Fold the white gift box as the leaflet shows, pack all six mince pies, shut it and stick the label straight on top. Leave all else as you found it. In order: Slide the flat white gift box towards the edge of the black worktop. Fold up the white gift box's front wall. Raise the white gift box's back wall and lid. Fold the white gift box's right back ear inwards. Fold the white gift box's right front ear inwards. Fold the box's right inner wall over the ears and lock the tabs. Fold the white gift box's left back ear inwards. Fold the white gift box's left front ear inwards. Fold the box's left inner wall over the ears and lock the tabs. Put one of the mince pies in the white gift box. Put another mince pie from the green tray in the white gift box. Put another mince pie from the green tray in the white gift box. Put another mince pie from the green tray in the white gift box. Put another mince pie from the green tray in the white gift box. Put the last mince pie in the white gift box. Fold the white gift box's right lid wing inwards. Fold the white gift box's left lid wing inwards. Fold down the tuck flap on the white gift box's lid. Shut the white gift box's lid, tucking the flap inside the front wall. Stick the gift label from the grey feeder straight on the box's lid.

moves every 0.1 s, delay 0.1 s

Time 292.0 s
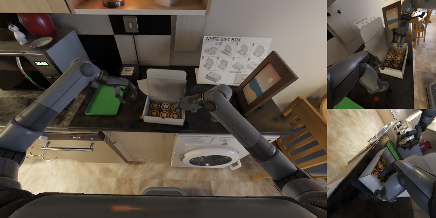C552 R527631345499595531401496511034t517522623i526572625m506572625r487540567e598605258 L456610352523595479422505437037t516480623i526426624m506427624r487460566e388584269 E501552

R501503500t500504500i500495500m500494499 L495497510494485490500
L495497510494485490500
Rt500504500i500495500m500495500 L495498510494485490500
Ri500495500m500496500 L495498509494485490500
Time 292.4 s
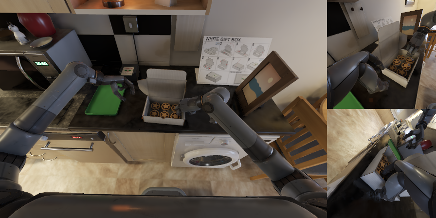C552 R527634346499595531401495511026t517525623i525568625m506567624r487540567e598605257 L454608356542588477440509421037t516480623i526426624m506427624r487460566e388586267 E501552

Rt500503500i500495500m500496500 L495497509494485490500
Rt500503500i500495500m500496500 L496497509494485490500
Rt500503500i500495500m500496500 L496497510494485490500
Rt500503500i500495500m500496500 L496498509494485490500
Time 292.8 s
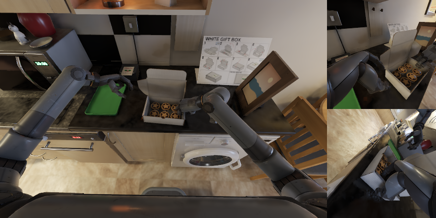C552 R527634346499595531401495511017t517528623i525562625m506562624r487540567e598605257 L453606361560578481461508408037t516480623i526426624m506427624r487460566e388589263 E501552

Rt500503500m500501500 L495498509494485490500
Rt500504500i500500499m500501500 L496498509494486490500
Rt500504500 L498498509495486489500
Rt500504500i500501500 L500499508496486489500
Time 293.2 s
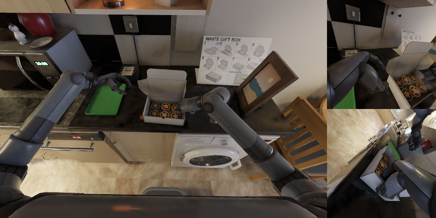C552 R527634346499595531401495511012t517532623i525559625m506561625r487540567e598605257 L451605365575566489483503402037t516480623i526426624m506427624r487460566e389592260 E501552

Rt500504500i500501500 L503499508498487488500
Rt500504500 L505501509500488486500
Rt500504500 L508502509501489485500
Rt500504499i500497500m500497499 L510503509502489485500
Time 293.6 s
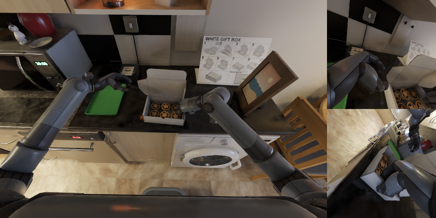C552 R527634346499595531401496511009t517536623i525561624m506562625r487540567e598605257 L452604370587550503503501400037t516480623i526426624m506427624r487460566e392597257 E501552

Rt502516493i499491497m500491496r500500498 L513503508503490486500
Rt503526487i499485494m500486493r500500497 L516504507503492488500
Rt504528486i499485494m500486493 L522506505502494492500
Rr500500497 L526507503501497496500
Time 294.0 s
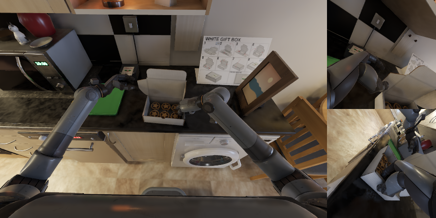C552 R527634346499595531401496511005t517539623i525559624m506560624r487540566e598605257 L457605373593533516516502401037t516480623i526426624m506427624r487460566e399605254 E501552

Rm500486494r500500497 L521505501
Rr500500497 L512503500
Rr500500497
L501500499
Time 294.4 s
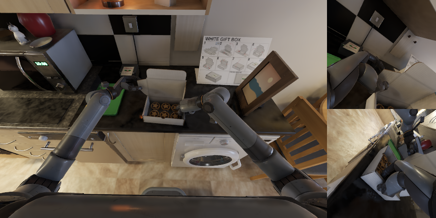C553 R526634346499595531401495511004t517539622i525559624m506560624r487540561e597605257 L466607375594527520520503402037t516480623i526426624m506427624r487460566e405609254 E501552

Rr500501497
Lt500495500i500504500m500504500
hold
Rr500501499 L500500500i500504500
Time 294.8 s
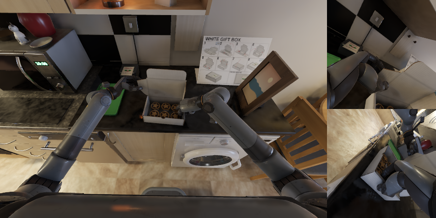C552 R527634346499595531401495511004t517539622i525559624m506559624r487541558e598605257 L467607375594527520520503402035t516479623i526427624m506428624r487460566e405609254 E501552

Lt500497500i500504500m500504500
L500500500t500497500i500504500
Lt500497500i500504500m500504500
Lt500497500i500504500m500504500
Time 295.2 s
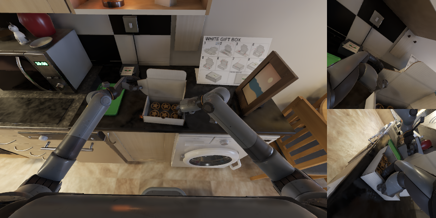C552 R527634346499595531401495511004t517539622i525559624m506559624r487542557e598605257 L467607375594527520520503402025t516474623i525433624m506433624r487460566e405609254 E501552

Lt500497500i500504500m500504500
Lt500497500i500504500m500504500
Lt500496500i500505500m500504500
Lt500496500i500505500m500504500
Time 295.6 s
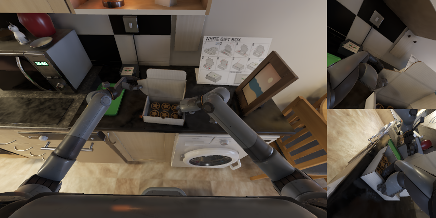C552 R527634346499595531401495511004t517539622i525559624m506559624r487542557e597605257 L467607375594527520520503402017t517471623i525437625m506438624r487460566e405609254 E501552

Lt500496500i500505500m500504500
Lt500496500i500505500m500504500
Lt500496500i500505500m500504500
Lt500496500i500505500m500504500
